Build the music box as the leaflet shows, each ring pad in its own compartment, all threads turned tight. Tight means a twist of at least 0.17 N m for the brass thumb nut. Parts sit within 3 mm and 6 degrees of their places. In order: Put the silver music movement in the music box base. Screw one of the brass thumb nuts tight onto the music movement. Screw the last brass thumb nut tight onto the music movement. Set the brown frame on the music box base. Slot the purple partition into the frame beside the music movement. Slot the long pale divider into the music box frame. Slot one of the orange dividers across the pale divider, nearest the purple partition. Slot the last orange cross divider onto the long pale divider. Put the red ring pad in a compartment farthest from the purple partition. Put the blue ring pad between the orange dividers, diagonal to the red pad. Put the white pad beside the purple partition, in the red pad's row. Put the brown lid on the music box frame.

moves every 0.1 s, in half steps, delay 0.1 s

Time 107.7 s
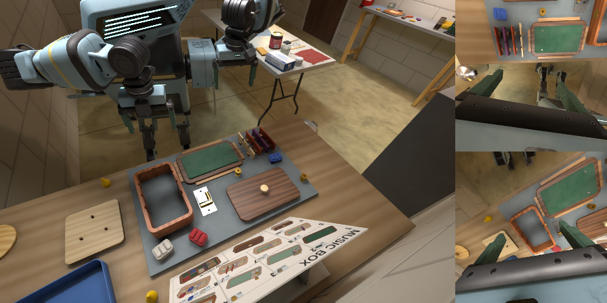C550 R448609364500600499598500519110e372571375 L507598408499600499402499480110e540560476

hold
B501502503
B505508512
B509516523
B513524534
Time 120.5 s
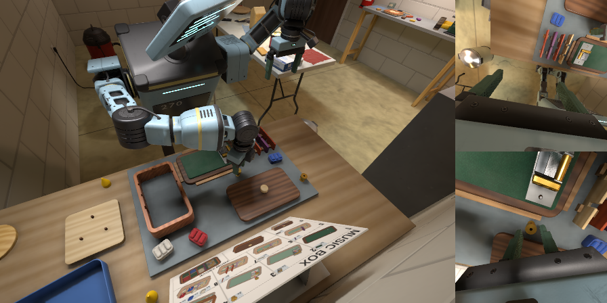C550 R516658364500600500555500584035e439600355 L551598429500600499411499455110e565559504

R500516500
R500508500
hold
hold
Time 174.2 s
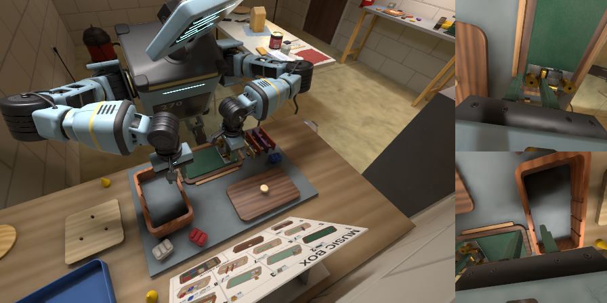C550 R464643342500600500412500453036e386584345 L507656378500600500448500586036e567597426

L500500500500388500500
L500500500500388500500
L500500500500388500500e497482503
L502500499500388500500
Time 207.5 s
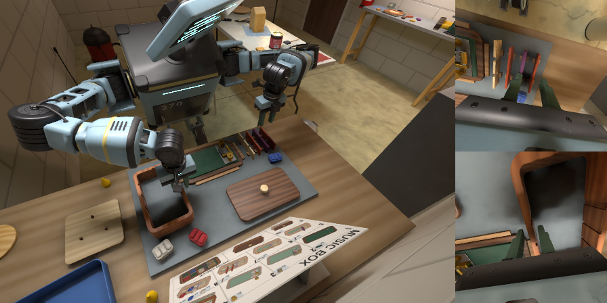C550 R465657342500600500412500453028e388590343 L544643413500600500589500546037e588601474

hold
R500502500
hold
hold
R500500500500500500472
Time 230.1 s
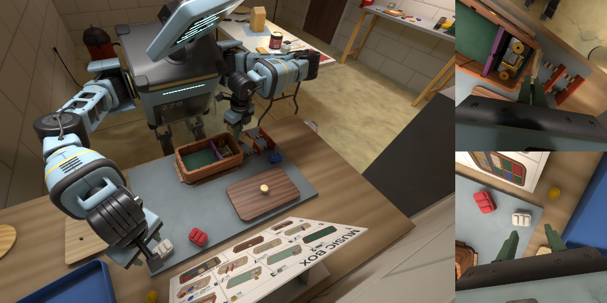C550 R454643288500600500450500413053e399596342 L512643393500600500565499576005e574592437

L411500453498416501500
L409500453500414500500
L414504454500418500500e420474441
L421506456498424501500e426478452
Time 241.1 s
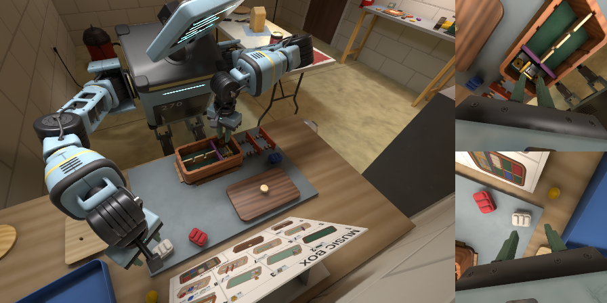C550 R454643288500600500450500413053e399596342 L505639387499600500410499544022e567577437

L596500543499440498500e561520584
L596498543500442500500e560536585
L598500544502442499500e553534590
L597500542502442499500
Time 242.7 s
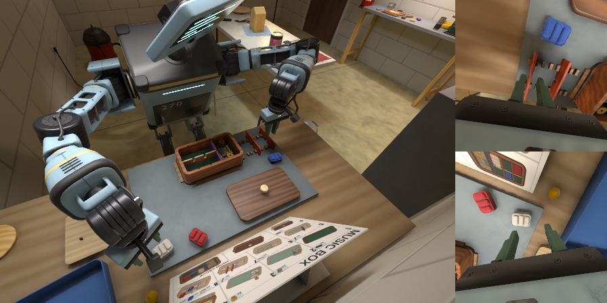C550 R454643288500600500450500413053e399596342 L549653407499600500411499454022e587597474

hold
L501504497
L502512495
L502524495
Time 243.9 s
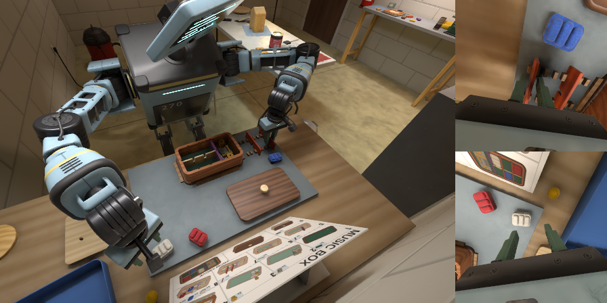C550 R454643288500600500450500413053e399596342 L550664406499600500411500454022e588601473

L500500500500500500478
hold
hold
hold
hold
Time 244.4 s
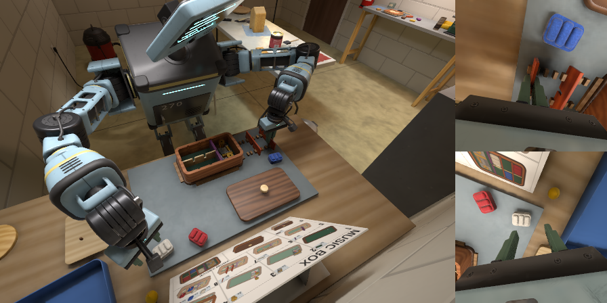C550 R454643288500600500450500413053e399596342 L550664406499600500411500454006e588601473

hold
L500494500
L500486500
L500470500
L500452500e494474502
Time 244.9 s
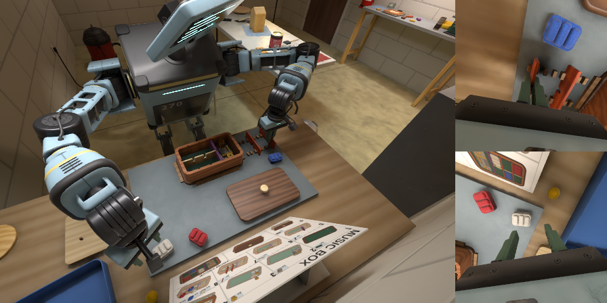C550 R454643288500600500450500413053e399596342 L550661406499600500411500454005e588600473

L495438498e493468498
L487430492
L471436485
L452452477
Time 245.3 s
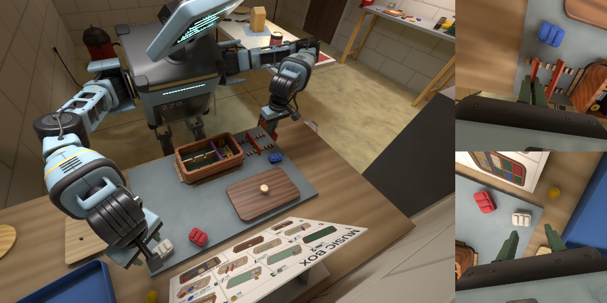C550 R454643288500600500450500413053e399596342 L548648405499600500411499454005e586595473

L433470466
L418486459e469464418
L408496454500500500500e462466410
L403500453e455470408
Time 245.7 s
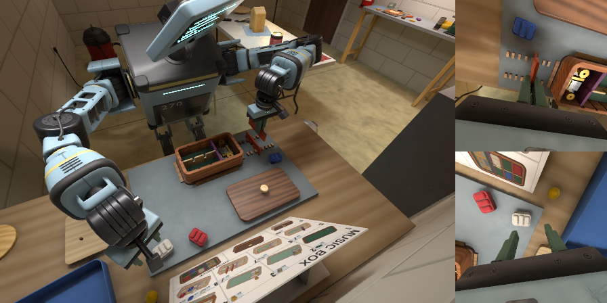C550 R454643288500600500450500413053e399596342 L530642396500600500411500454005e580586454

L401502454e449476408
L403502453e444482412
L402500452e436484414
L402500452e432486420
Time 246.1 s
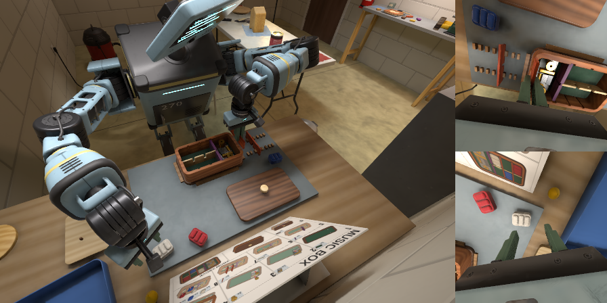C550 R454643288500600501450500413053e400596342 L509642385500600501411500454005e568581434

L406500455e430490427
L411506457e430496433
L422510464e436500444
L439512471e449504458
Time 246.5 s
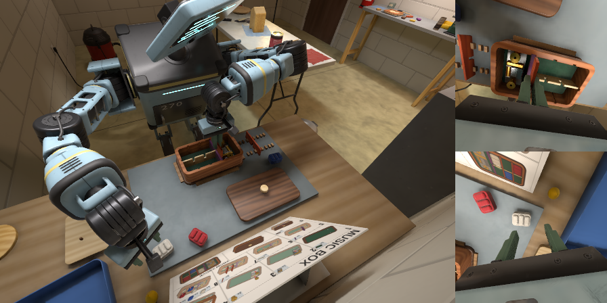C550 R454643288500600500450500413053e399596342 L490643376500600501411501454005e552580419

L461512480498502501500
L479512488
L492508496
L497504499
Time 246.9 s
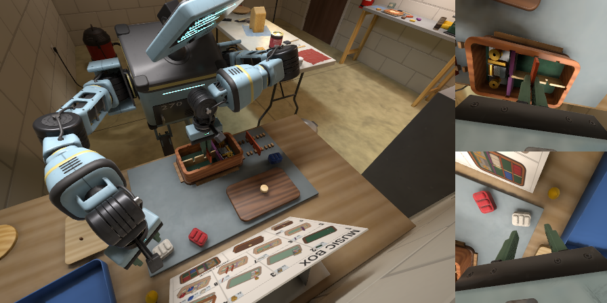C550 R454643288500600500450500413053e399596342 L485646373500600500411500455005e547581415

hold
hold
hold
hold
L501500502
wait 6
L500504500
L500506500
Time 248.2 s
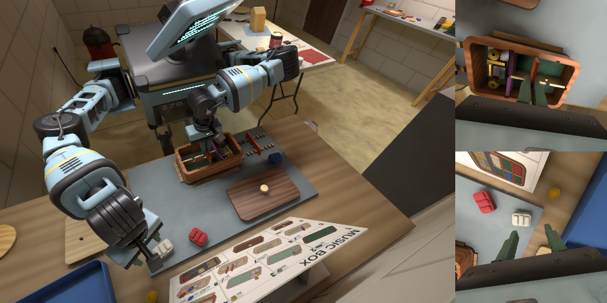C550 R454643288500600500450500413053e399596342 L485646373500600500411500455005e548581415

L501510502
L500510500
L500510500
L500508500
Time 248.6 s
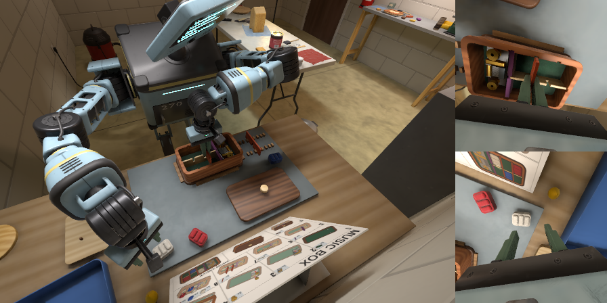C550 R454643288500600500450500413053e399596342 L485648373500600500411500455005e548582415

hold
hold
hold
L500506500
L500516500
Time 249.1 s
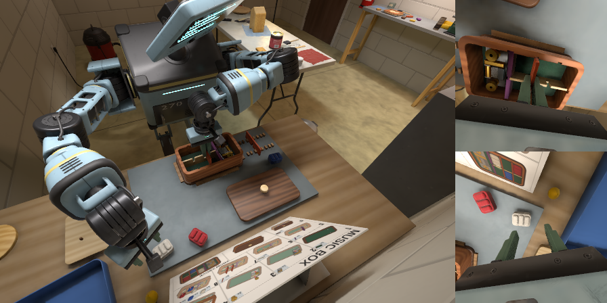C550 R454643288500600500450500413053e399596342 L485649373500600500411500455005e548583415

L500530500
L500538500
L500536500
L498530501e499506496
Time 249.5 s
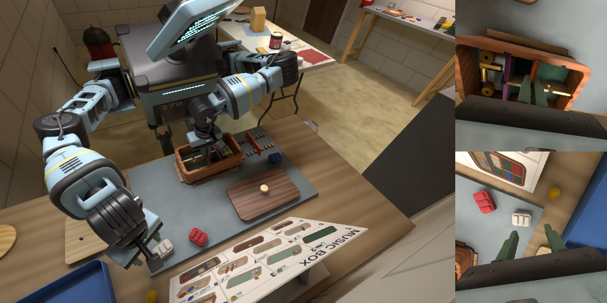C550 R454643288500600500450500413053e399596342 L485655373500600500411500455005e548586413

L500520500e499504498
L500510500e499504498
hold
hold
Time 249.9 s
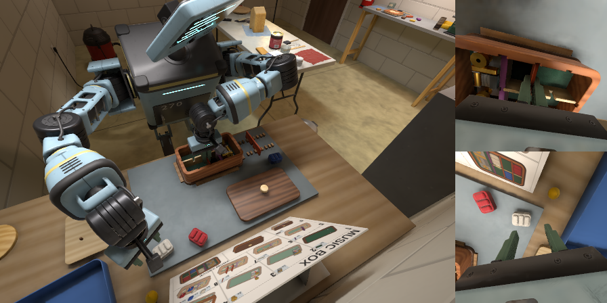C550 R454643288500600501450500413053e399596342 L485659373500600500411500455005e548587413

hold
L500502500500500500512
hold
hold
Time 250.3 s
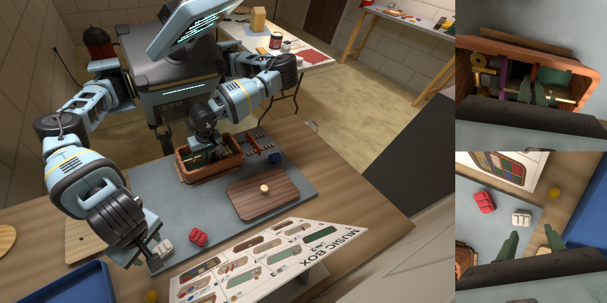C550 R454643288500600500450500413053e399596342 L485659373500600500411500455017e548587413

hold
hold
hold
hold
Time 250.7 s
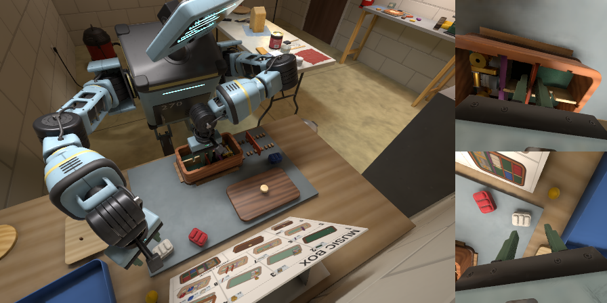C550 R454643288500600500450500413053e399596342 L485659373500600500411500455017e548587413

hold
hold
L500498500500500500505
L500492500
L500480500
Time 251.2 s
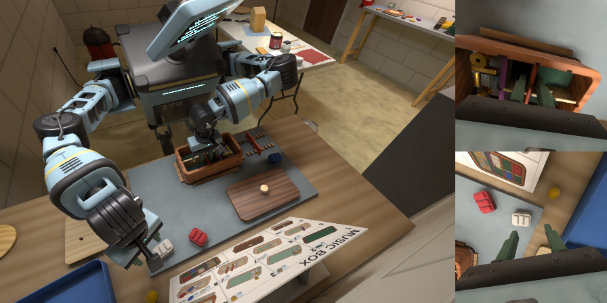C550 R454643288500600500450500413053e399596342 L485658373500600500411500455022e548587413

L503464501
L505450502
L518444509
L532446514
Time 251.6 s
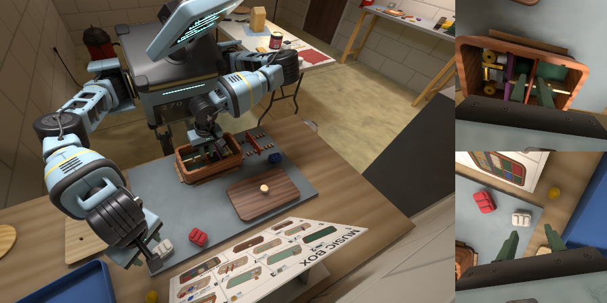C550 R454643288500600500450500413053e399596342 L486649374500600500411500455022e549583416

L553458524e541476543
L569472533500498500500
L583488543
L591496547
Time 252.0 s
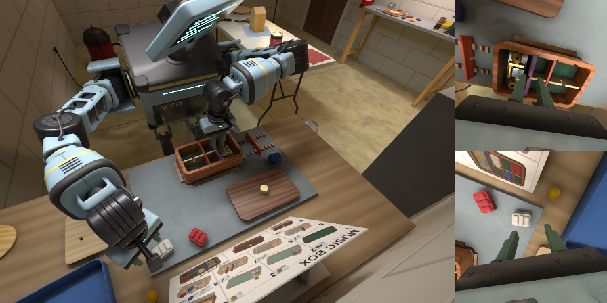C550 R454643288500600501450500413053e399596342 L498642380500600499411499454022e557579424

L592500546502498499500e567510576
L595500547e563512582
L592502546e557514584
L587506544
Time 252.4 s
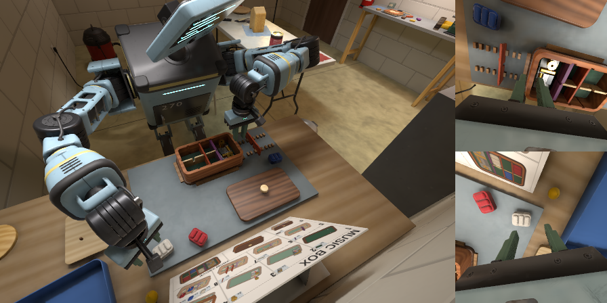C550 R454643288500600500450500413053e399596342 L520642391499600500412499453022e575583445

L574518536
L557530529
L536534519
L520536510
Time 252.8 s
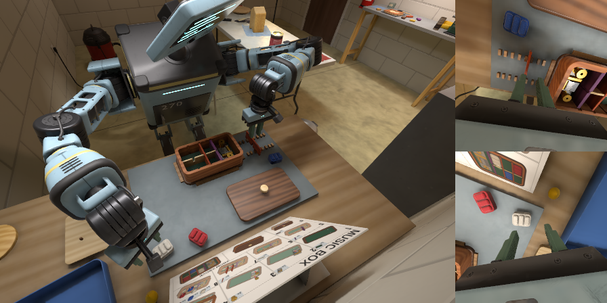C550 R454643288500600500450500413053e399596342 L533648398499600500412499453022e582589457

L508530504
L503522501
hold
L500504500
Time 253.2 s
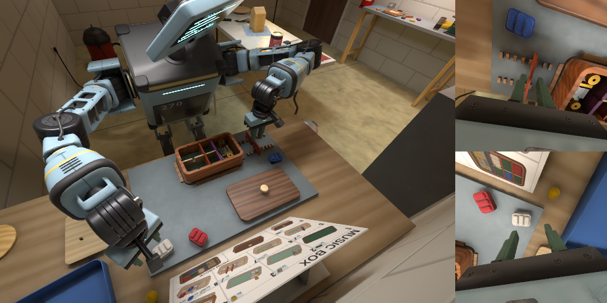C550 R454643288500600500450500413053e399596342 L534653399500600500412500453022e583592458

hold
hold
L499506498
L499512496
L501522496
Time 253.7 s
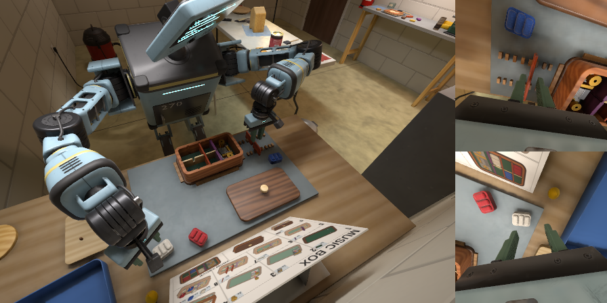C550 R454643288500600500450500413053e399596342 L534654398500600500412500453022e583592457

L501532497500502500500e501506496
L500536500
L500532500
L500526500
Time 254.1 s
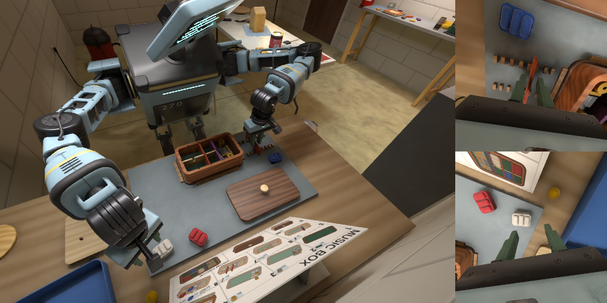C550 R454643288500600500450500413053e399596342 L534661398500600500411500454022e583594456

L500516500
hold
hold
hold
L500500500500500500478
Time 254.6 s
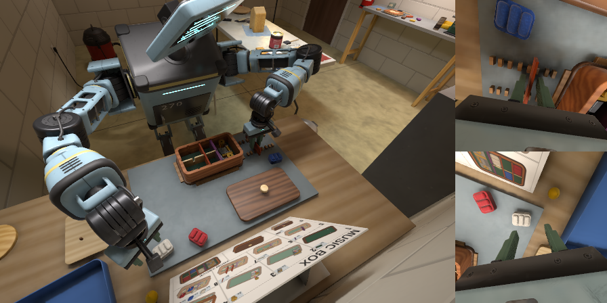C550 R454643288500600500450500413053e399596342 L534663398500600500411500454022e583595455

hold
hold
hold
hold
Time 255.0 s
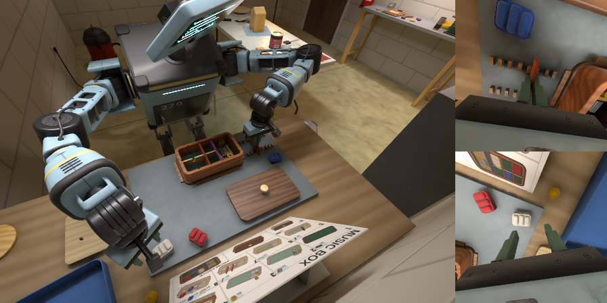C550 R454643288500600500450500413053e399596342 L534663398500600500411500454005e583595455

hold
L500496500
L500488500
L500472500
L500456500
L497442497
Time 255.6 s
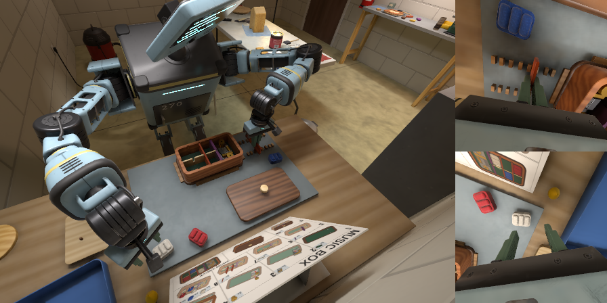C550 R454643288500600501450500413053e399596342 L534660398500600500411500454005e583594456

L492432494
L477436489e482460485
L461448480
L443466471
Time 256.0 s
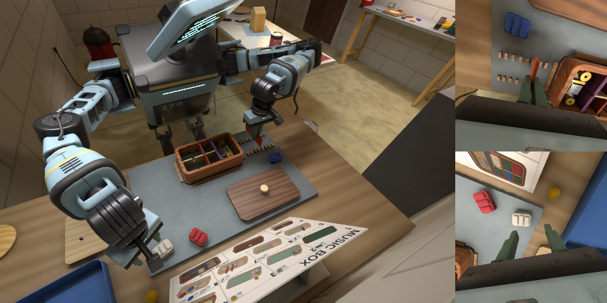C550 R454643288500600500450500413053e399596342 L532647397500600500411500454005e581588455

L426482464
L413494458
L408500456e442478419
L408500456e437480424
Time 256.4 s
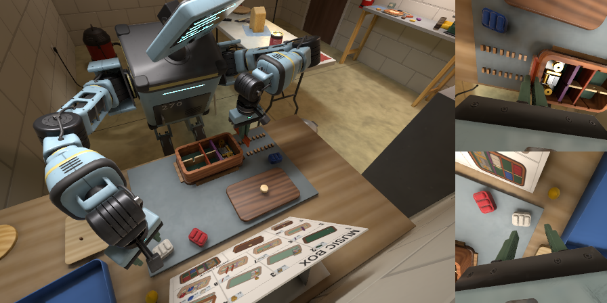C550 R454643288500600500450500413053e399596342 L517642389500600500411500454005e573583441

L408500456e432486426
L408500456e429492430
L408500454e424492435
L411502457
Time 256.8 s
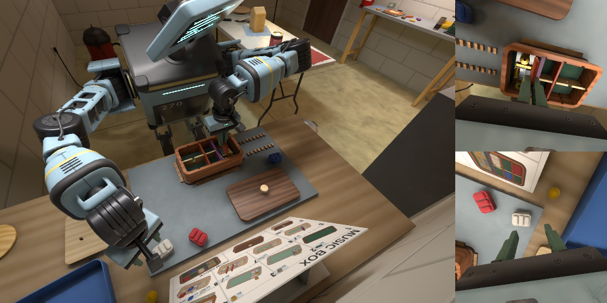C550 R454643288500600500450500413053e399596342 L497642379500600501411501454005e558579425

L417506461
L429510466
L446512474
L466512482
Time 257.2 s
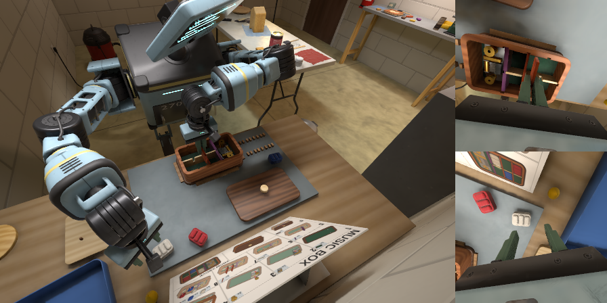C550 R454643288500600500450500413053e399596342 L478643370500600501411501454005e540580411

L482512491
L492510496
L497504499
hold
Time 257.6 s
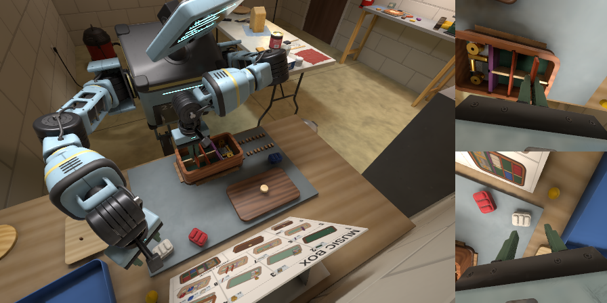C550 R454643288500600500450500413053e399596342 L474645368500600500411500454005e538582409

hold
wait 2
L501502502500502500500
L501504502
hold
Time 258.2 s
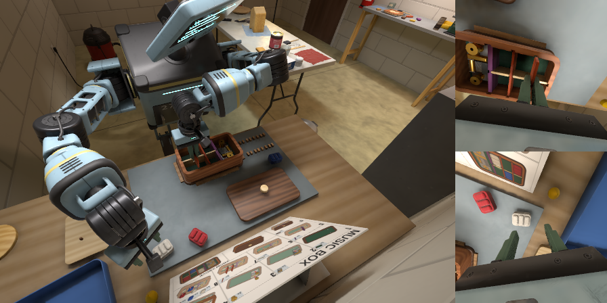C550 R454643288500600500450500413053e399596342 L474646368500600500411500455005e538582409

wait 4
L500502500
L500504500
L500508500
L500512500e497500499
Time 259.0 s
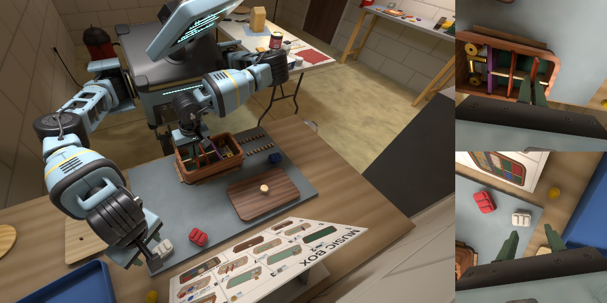C550 R454643288500600500450500413053e399596342 L474646368500600500411500455005e538582409

L500514500e498498501
L500510500
L500502500
hold
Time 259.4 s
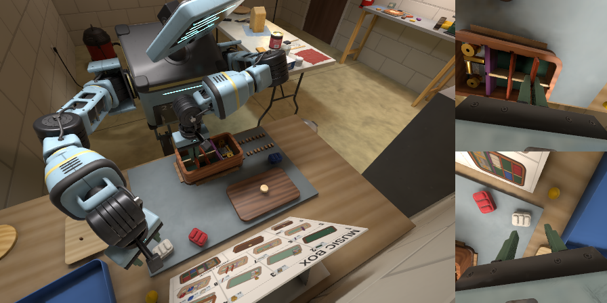C550 R454643288500600501450500413053e399596342 L474648368500600500411500455005e538582409

hold
L500506500
L500516500
L500530500
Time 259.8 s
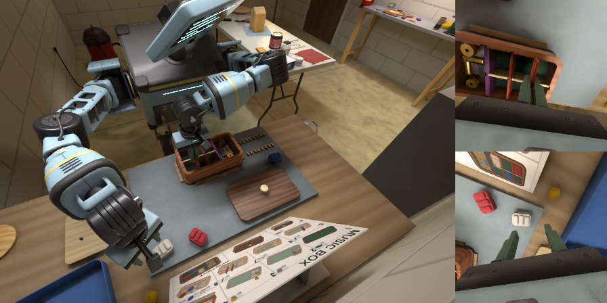C550 R454643288500600500450500413053e399596342 L474650368500600500411500455005e538583409

L500538500
L500536500
L499530503
L501520502
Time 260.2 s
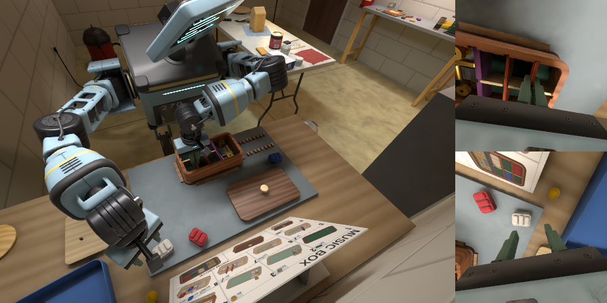C550 R454643288500600500450500413053e399596342 L474657368500600500411500455005e538587407

L500510500
hold
hold
L500504500501500502512
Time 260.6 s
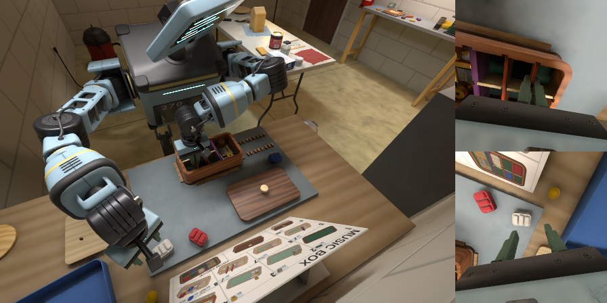C550 R454643288500600500450500413053e399596342 L474658368501600500411500454005e538587407

hold
hold
hold
hold
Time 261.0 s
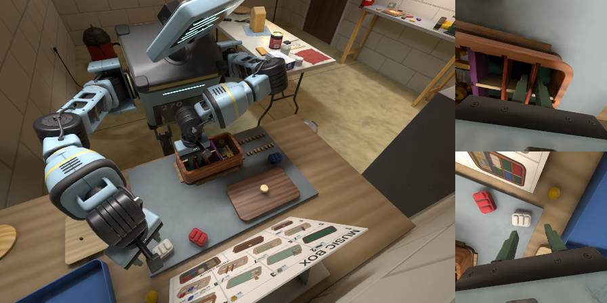C550 R454643288500600501450500413053e399596342 L474659368500600500411500455017e538588407

hold
hold
hold
R508502504 L500492500500500500537
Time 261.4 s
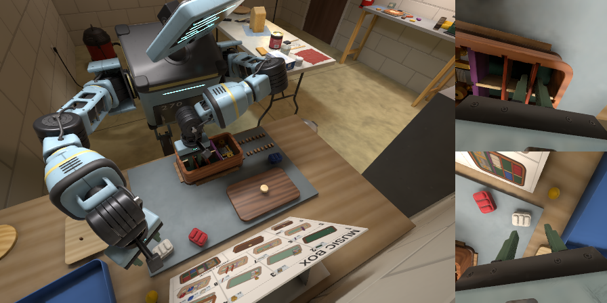C550 R454643288500600500450500413053e399596342 L474659368500600500411500455017e538588407

R518506509 L500480500
R536510517 L502462499
R549514525 L504448499500498500500e500470511
R567518534 L515440501500492500500e507462519
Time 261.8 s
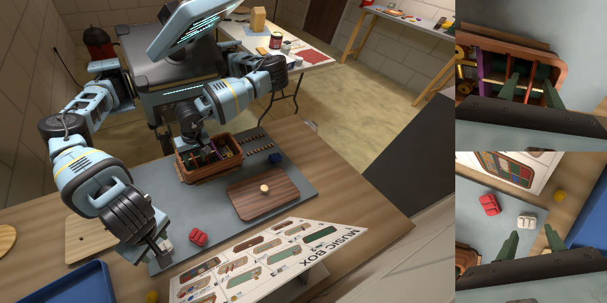C550 R459645290500600500450500413053e402597342 L474653368500600500411500454054e538586408

R576522537 L530440506499486498500
R579528538 L550454510502474499500
R573528534 L568468512500464500500
R559530528 L586484516500456500500
